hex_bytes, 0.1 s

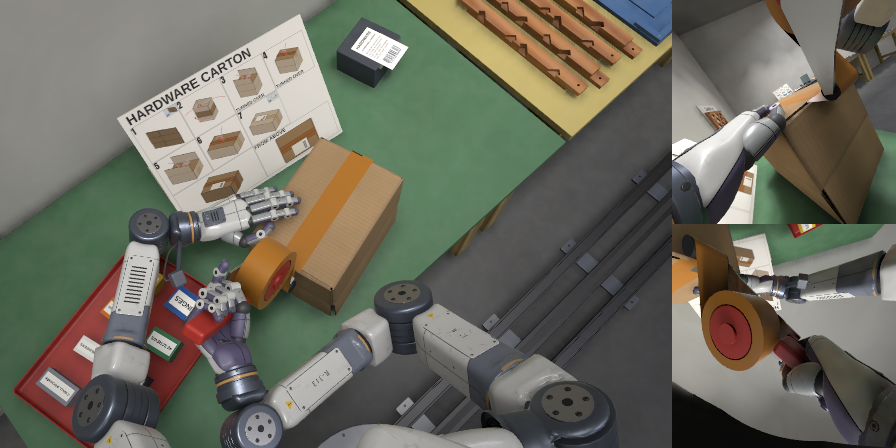R -153 826 260, 19 -44 88, -78 48 41, 0, tips 26 74 94, 22 75 124, 7 32 70, -9 30 66, -22 21 62. L -143 1090 424, 59 81 8, -75 58 -32, 29, tips 43 -97 69, 25 -137 104, 4 -146 109, -13 -140 103, -38 -114 95. Base. Camera 2030, 0 93 38, 100 0 0

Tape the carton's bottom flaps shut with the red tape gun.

800800800800800800FFF800800800800800800800800800800800800800800800800800800800800800B73800800800800800800800800800800800800800800800800800800
